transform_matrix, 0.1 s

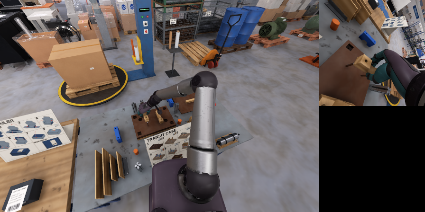R 536 239 963, 20 6 -98, -31 95 0, 25, tips 15 25 124, 24 65 126, 6 66 125, -10 43 56, -22 42 51. Base. Camera 19 149 1700, 63 -4 -77, -6 -100 0
matrix: -0.930 -0.306 0.203 0.536 -0.300 0.952 0.061 0.239 -0.212 -0.005 -0.977 0.963; gripper: 0.025; thumb: 0.015 0.025 0.124; index: 0.024 0.065 0.126; middle: 0.006 0.066 0.125; ring: -0.010 0.043 0.056; little: -0.022 0.042 0.051
base: 0.000 0.000 0.000

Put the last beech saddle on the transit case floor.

matrix: -0.931 -0.307 0.200 0.534 -0.301 0.952 0.058 0.232 -0.208 -0.006 -0.978 0.951; gripper: 0.010; thumb: 0.017 0.045 0.119; index: 0.022 0.054 0.123; middle: 0.005 0.057 0.122; ring: -0.010 0.042 0.056; little: -0.021 0.042 0.051
